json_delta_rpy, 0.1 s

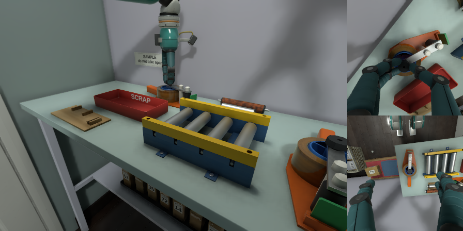R 408 -33 268, 0 0 -100, 0 100 0, 126, tips 0 -75 146, 12 74 147, -12 74 147. L 579 389 69, 0 0 -100, -71 -70 0, 16, tips 0 17 144, 12 -15 145, -12 -17 146. Base. Camera 165 56 189, 72 55 -42, 61 -79 0

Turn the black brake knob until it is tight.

{"left": {"position": {"x": -0.5, "y": 0.1, "z": -0.1}, "rotation": {"roll": 0.0, "pitch": -0.1, "yaw": -12.8}, "grip": 0.01}}
